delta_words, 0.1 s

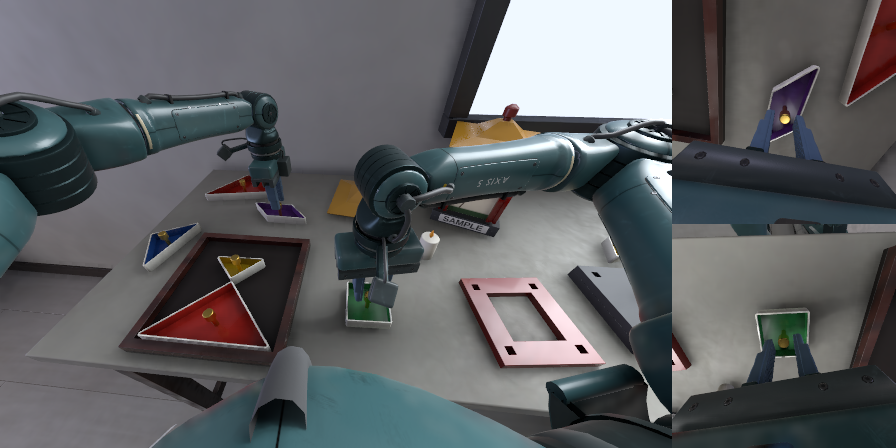R 56 333 202, 0 100 -1, -99 0 -12, 27. L -147 331 457, 1 100 0, 8 0 100, 27. Base. Head -10 42. Camera 1186, 0 67 74, 100 0 0

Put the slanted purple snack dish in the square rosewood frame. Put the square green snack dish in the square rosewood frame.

R down 10 tipaway 0 L down 10 tipaway 0 B500500500
